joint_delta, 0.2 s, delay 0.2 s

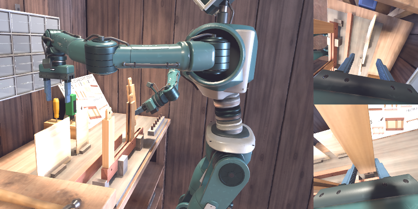R joints 62 50 -114 135 -13 -86 -73, 395 -169 925, 84 0 -55, 0 -100 -1, 50. L joints 87 27 -79 66 83 -97 -51, 580 180 1054, 0 0 -100, 100 0 0, 64. Torso joints 465. Base. Camera 51 1006 1279, 19 -95 -24, -98 -21 5

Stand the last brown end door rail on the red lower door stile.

R442477438513333407531490 L499500500501499501501500 T501 B500500500
